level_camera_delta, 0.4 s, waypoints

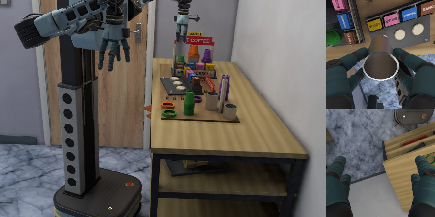R -152 311 1140, 0 100 0, 35 0 94, 112, tips 19 -66 131, 19 66 131, -19 66 131, -19 -66 131. L 122 354 1871, 0 100 2, -12 2 -99, 39, tips 19 27 130, 19 -28 131, -19 -28 131, -19 28 131. Base. Camera 619, 2 39 92, 100 -6 0

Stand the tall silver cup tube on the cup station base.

R500500500t500500500i500500500m500500500r500500500 L494596419497505500485t500492498i500514496m500515496r500486496 B500500500
